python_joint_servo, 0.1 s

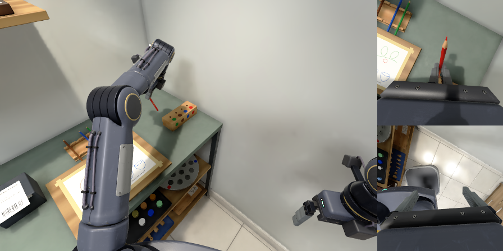R joints -16 -21 -8 126 -23 80 13, 241 -271 165, 0 0 -100, 0 -100 0, 110. L joints -9 51 -11 41 -35 86 84, 646 321 168, 6 40 -91, 99 -15 0, 6. Torso joints 450. Base. Camera 52 16 627, 69 14 -71, 20 -98 0
right.servo_j([-0.276, -0.375, -0.143, 2.193, -0.406, 1.390, 0.232])
right.gripper.move(0.110)
left.servo_j([-0.149, 0.886, -0.199, 0.712, -0.614, 1.509, 1.460])
left.gripper.move(0.006)
torso.move(0.450)
base.move(0.000, 0.000, 0.000)

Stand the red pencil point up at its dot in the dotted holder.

left.servo_j([-0.267, 0.867, -0.228, 0.807, -0.726, 1.418, 1.422])
left.gripper.move(0.005)
